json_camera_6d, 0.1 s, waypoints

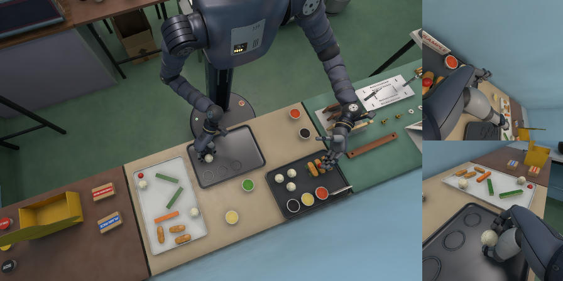R -14 79 1025, 27 67 69, -85 50 -16, 25, tips 15 18 124, 15 74 126, 6 44 66, -10 41 59, -22 41 53. L 432 47 840, -92 35 -20, -34 -94 -7, 96, tips 15 12 123, 21 -106 124, 4 -106 125, -13 -107 122, -28 -104 102. Base. Camera 1041, -1 -31 -95
{"right": {"position": [-0.014, 0.079, 1.025], "rotation": [0.451, 0.544, -0.708, -0.851, 0.500, -0.158], "gripper": 0.025, "thumb": [0.015, 0.018, 0.124], "index": [0.015, 0.074, 0.126], "middle": [0.006, 0.044, 0.066], "ring": [-0.010, 0.041, 0.059], "little": [-0.022, 0.041, 0.053]}, "left": {"position": [0.432, 0.047, 0.840], "rotation": [0.213, 0.000, -0.977, -0.338, -0.938, -0.074], "gripper": 0.096, "thumb": [0.015, 0.012, 0.123], "index": [0.021, -0.106, 0.124], "middle": [0.004, -0.106, 0.125], "ring": [-0.013, -0.107, 0.122], "little": [-0.028, -0.104, 0.102]}, "base": [0.000, 0.000, 0.000]}

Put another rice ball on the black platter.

{"right": {"position": [-0.026, 0.076, 1.005], "rotation": [0.439, 0.552, -0.709, -0.859, 0.490, -0.151], "gripper": 0.033, "thumb": [0.015, 0.014, 0.124], "index": [0.015, 0.080, 0.125], "middle": [0.006, 0.044, 0.072], "ring": [-0.010, 0.041, 0.063], "little": [-0.022, 0.040, 0.057]}, "left": {"position": [0.432, 0.047, 0.840], "rotation": [0.212, 0.000, -0.977, -0.339, -0.938, -0.073], "gripper": 0.096, "thumb": [0.015, 0.012, 0.123], "index": [0.021, -0.106, 0.124], "middle": [0.004, -0.106, 0.125], "ring": [-0.013, -0.107, 0.122], "little": [-0.028, -0.104, 0.102]}, "base": [0.000, 0.000, 0.000]}
